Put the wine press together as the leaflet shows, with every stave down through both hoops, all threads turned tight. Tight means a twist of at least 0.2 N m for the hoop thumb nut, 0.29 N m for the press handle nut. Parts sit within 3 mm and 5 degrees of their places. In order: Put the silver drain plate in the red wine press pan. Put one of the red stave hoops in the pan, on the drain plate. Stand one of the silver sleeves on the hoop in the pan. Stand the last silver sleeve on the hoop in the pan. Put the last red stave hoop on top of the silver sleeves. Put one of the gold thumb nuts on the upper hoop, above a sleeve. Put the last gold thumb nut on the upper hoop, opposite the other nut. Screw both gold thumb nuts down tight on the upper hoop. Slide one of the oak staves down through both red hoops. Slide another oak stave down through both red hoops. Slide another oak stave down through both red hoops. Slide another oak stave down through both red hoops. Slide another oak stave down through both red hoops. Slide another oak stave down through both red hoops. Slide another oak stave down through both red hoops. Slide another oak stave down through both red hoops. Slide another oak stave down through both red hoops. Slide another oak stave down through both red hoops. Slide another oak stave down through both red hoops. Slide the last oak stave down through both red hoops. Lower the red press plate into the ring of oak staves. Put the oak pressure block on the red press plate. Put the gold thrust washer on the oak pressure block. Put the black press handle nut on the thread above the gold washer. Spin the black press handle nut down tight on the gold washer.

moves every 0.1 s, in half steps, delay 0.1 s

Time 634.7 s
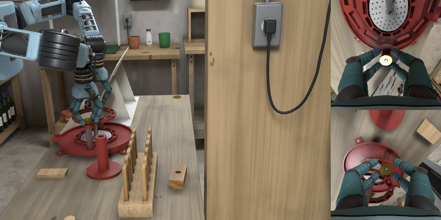C519 R429615559500600500422500438027t519478631i519521631m481522631r481478631e432542485 L430614613500600500402500479018t518516631i519482631m481483631r481517631e400524674

Rt500505500i500494500m500495500r500505500 Lt500494500i500505500m500506500r500494500
R498498499501494498500t500505500i500494500m500495500r500505500 L498500499500492500500t500494500i500505500m500506500r500494500
Rt500505500i500494500m500495500r500505500 Lt500494500i500505500m500506500r500494500
R498500499t500505500i500494500m500495500r500505500 Lt500494500i500505500m500501500r500499500
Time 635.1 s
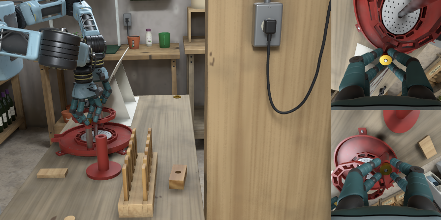C519 R429614559500600500434500425014t519484631i519514631m481516631r481483631e432541485 L430614613500600500408500460005t518509631i519488631m481489632r481511632e400524674

Rt500505500i500494500m500495500r500505500 Li500505500m500500499r500500499
Rt500505500i500494500m500495500r500505500 Li500505500
Rt500506500i500494500m500495500r500505500 Lt500497499i500502499m500505498r500495498
R498500499500502500500t500506500m500495500r500505500 L498498499500504500500t500492496i500510495m500514495r500487495
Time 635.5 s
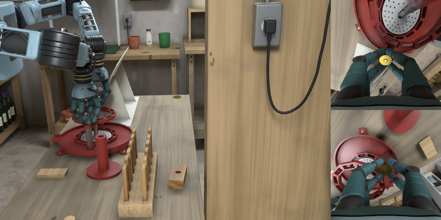C519 R429615559501600500434501425002t519490631i519508632m481511631r481489631e432541485 L430614613500600500408500460000t518506632i519492632m481488632r481511631e400524674

R498500499500530500500t500505500i500500499m500494500r500501500 L498498499500532500500t500487493i500517491m500521491r500480491e501494498
R498500499500564500500t500502499i500496498m500497499r500503499 L498498499500570500500t500487493i500518490m500521490r500480490
R498500499500590500500t500506496i500488494m500490495r500510495e500504500 L499498497500600500500t500489494i500517491m500521489r500481490
R498500499500600500500t500511494i500480490m500483490r500517491 L499498497500614500500i500518490
